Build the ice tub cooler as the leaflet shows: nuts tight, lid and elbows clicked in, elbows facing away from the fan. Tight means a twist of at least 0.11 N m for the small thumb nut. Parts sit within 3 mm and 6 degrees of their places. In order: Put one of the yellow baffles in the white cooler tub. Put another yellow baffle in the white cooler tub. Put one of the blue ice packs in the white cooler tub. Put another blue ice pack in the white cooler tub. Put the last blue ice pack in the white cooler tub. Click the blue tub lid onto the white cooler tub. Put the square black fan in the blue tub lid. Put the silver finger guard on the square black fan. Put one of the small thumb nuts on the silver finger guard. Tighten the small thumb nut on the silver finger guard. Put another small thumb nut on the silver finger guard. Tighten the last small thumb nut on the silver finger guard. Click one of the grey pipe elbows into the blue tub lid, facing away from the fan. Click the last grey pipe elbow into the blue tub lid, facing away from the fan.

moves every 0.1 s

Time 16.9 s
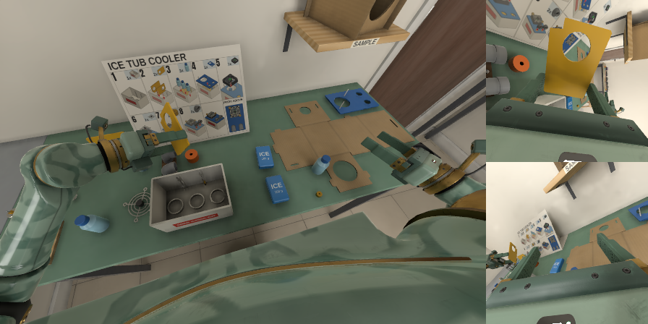C559 R584582317445507583579538549110e601582201 L458587318566542563559420491081e394595225

L536479486498497472500
L534478485497498472500
L533477485497500472500
L530479485497501473500
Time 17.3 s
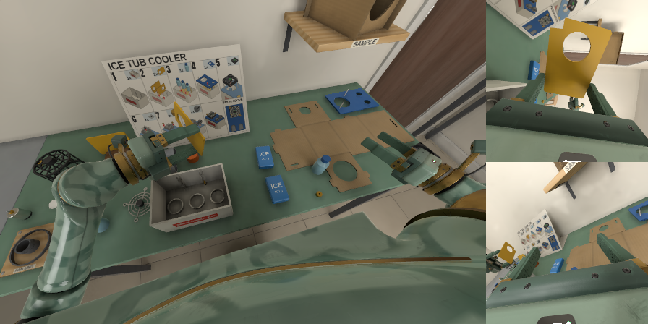C559 R584582317445507583579538549110e601582201 L473578312576515564522403496081e411606219

L522491488497500479500
L515503491498500486500
L508506495499500492500
hold
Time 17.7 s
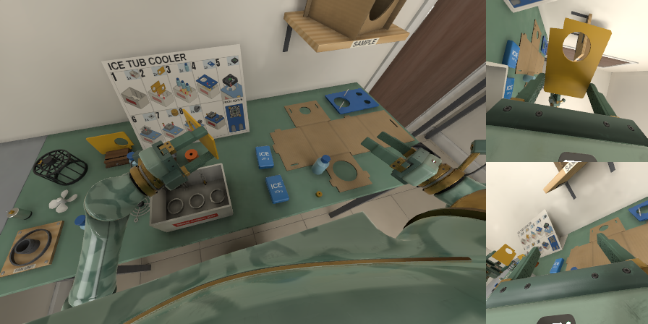C559 R584582317445507583579538549110e601582201 L480576309577499564499400499081e422611211

L500501500
hold
R498500502500500500460
R490504511498499497460
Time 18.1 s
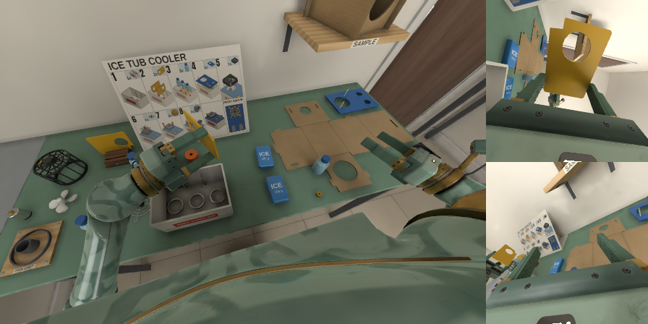C559 R584582317445507583579538549110e601582201 L480577309577498564499400499081e422611211

R480508523496498494460
R471512535493496491460
R464515542492496489463
R459514541492495489500e551476569
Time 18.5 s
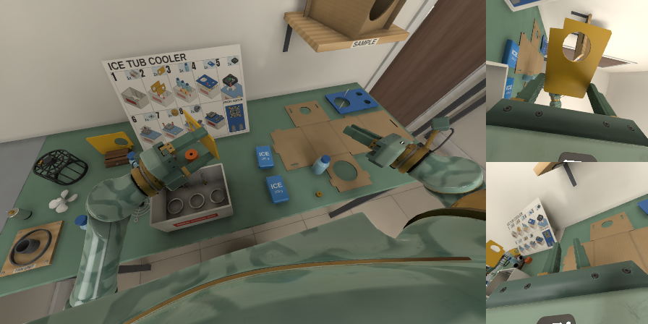C559 R572588331443522579581533549025e619576218 L480577309577499564499400499081e422611211

R457511538492495490500e529494572
R455506536492496489500e510510574
R453501535491497488500
R455495528492497489500
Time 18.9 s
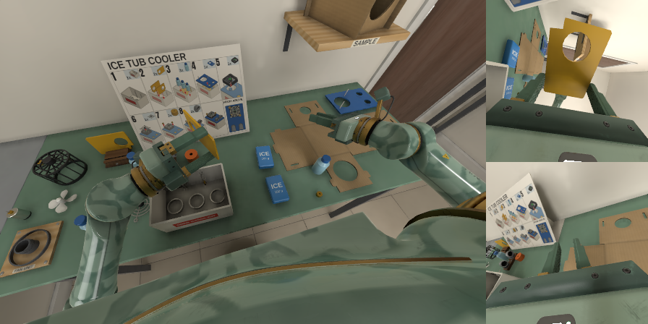C559 R552591347442540571582526552025e625577249 L480576308577499564499400499081e422611211

R458491520493497490500e496491569
R459488514494498492500e493484565
R459483511494498492500
R457480508494498493500
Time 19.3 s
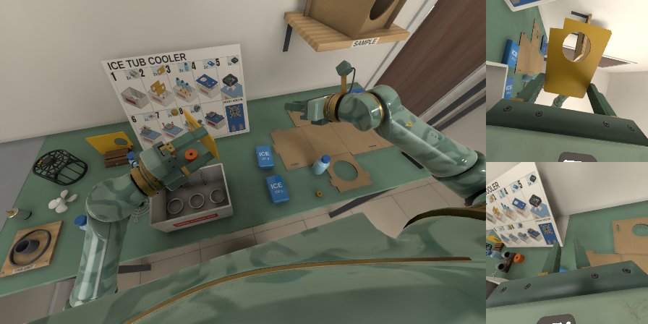C559 R534586354446554565583520553025e621573277 L480577309577499564499400499081e422611211

R452476502494497492500
R448473496493497491500
R446472489492496490500
R446473483492495490500e450467559
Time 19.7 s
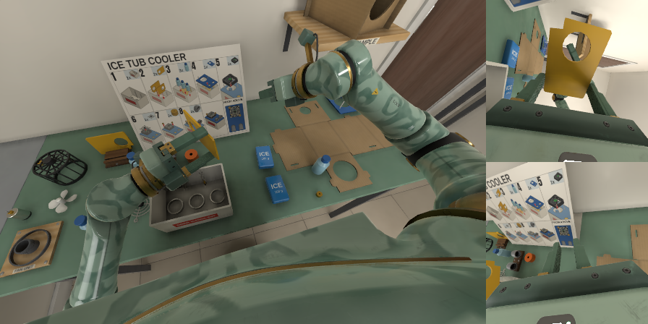C559 R513576352451567556582514555025e602571302 L480577309577499564499400499081e422611211

R449474475491495489500e454447554
R452475468490495488500e453436545
R455477461489494487500e451432535
R459479456489494486500e448434524
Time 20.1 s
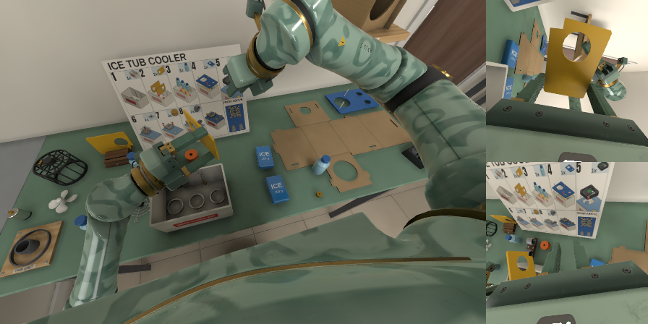C559 R492566339461581543580507560025e581547322 L480577309577498564499400499081e422611211

R462481454489495486500e443446515
R462480454489495487500
R467483460490495488500
R474486468492496491500
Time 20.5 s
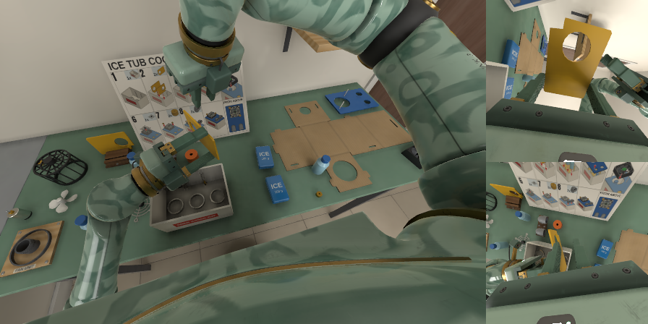C559 R477558321476593528576500565025e557528326 L480577309577498564499400499081e422611211

R485492480495497495500
hold
hold
hold
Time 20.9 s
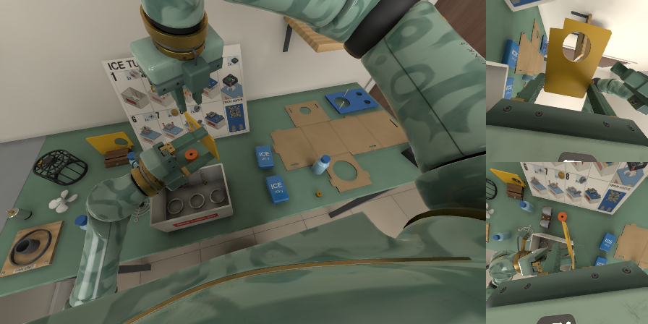C559 R473556316480595523574500567025e550524325 L480577309577499564499400499081e422611211

R501508497500500499500
R502517494501500498500
R502521495
R501521498
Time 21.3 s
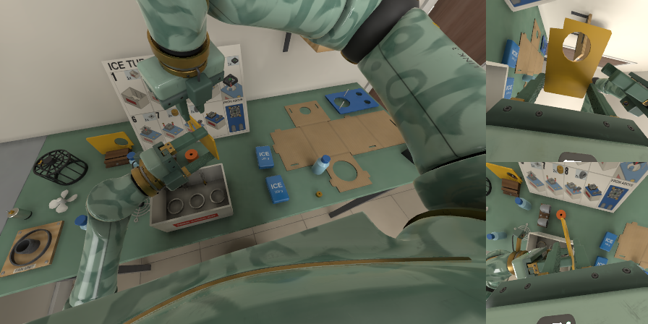C559 R474562314482595524574498567025e550527325 L480577309577499564499400499081e422611211

R501518499
R500516499
R500514499
R500513499
